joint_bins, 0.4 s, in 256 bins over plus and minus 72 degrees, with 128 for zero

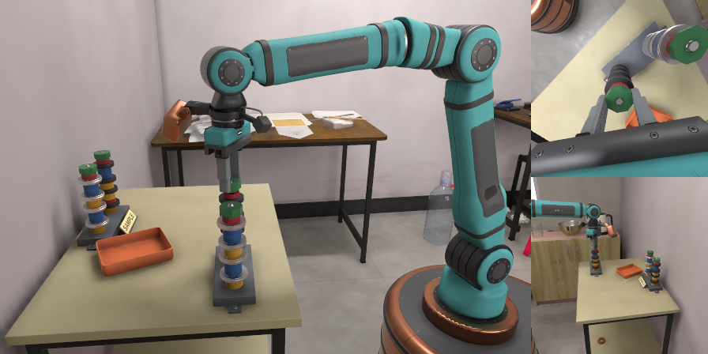R joints -19 12 84 0 84 42, 744 236 189, 0 0 -100, 39 92 0, 38. Camera 668 1002 489, 1 -94 -35, -100 0 -1

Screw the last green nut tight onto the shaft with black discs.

128 128 128 128 128 213 65
